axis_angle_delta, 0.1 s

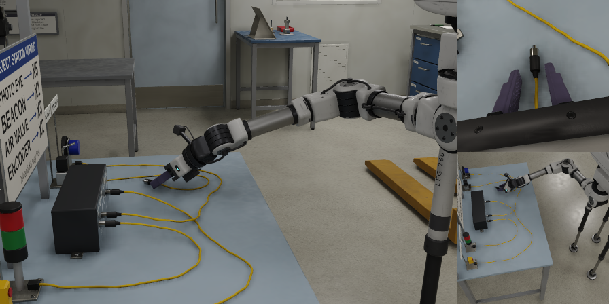R 719 -577 17, 57 -56 -61, -70 -71 -1, 34. Base. Camera 1118 792 549, -39 -87 -30, -91 41 0

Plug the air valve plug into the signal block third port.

position: 0.0 0.0 0.0
base: 0.0 0.0 0.0
